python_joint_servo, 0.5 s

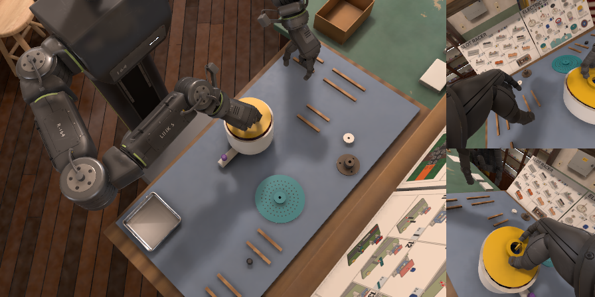R joints 90 24 -92 118 54 -66 85, 441 76 994, -9 24 -97, 92 38 1, 22, tips 13 15 104, 12 62 105, 6 37 56, -9 35 50, -18 34 45. L joints 126 77 -123 129 75 -53 63, 463 240 1039, -1 -29 -96, -100 0 1, 35, tips 12 -7 104, 12 -71 105, 5 -37 62, -8 -34 56, -18 -33 50. Torso joints 714. Base. Camera 775 -229 1904, -33 20 -92, 72 69 -11
right.servo_j([1.566, 0.421, -1.607, 2.066, 0.946, -1.148, 1.482])
right.gripper.move(0.022)
right.move_thumb(0.013, 0.015, 0.104)
right.move_index(0.012, 0.062, 0.105)
right.move_middle(0.006, 0.037, 0.056)
right.move_ring(-0.009, 0.035, 0.050)
right.move_little(-0.018, 0.034, 0.045)
left.servo_j([2.201, 1.349, -2.141, 2.254, 1.310, -0.929, 1.102])
left.gripper.move(0.035)
left.move_thumb(0.012, -0.007, 0.104)
left.move_index(0.012, -0.071, 0.105)
left.move_middle(0.005, -0.037, 0.062)
left.move_ring(-0.008, -0.034, 0.056)
left.move_little(-0.018, -0.033, 0.050)
torso.move(0.714)
base.move(0.000, 0.000, 0.000)

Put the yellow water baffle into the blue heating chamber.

right.servo_j([1.550, 0.412, -1.621, 2.048, 0.937, -1.145, 1.473])
right.gripper.move(0.007)
right.move_thumb(0.013, 0.021, 0.103)
right.move_index(0.013, 0.055, 0.104)
right.move_middle(0.006, 0.037, 0.055)
right.move_ring(-0.009, 0.035, 0.049)
right.move_little(-0.018, 0.035, 0.044)
left.gripper.move(0.034)
left.move_index(0.012, -0.072, 0.105)
left.move_ring(-0.008, -0.034, 0.055)
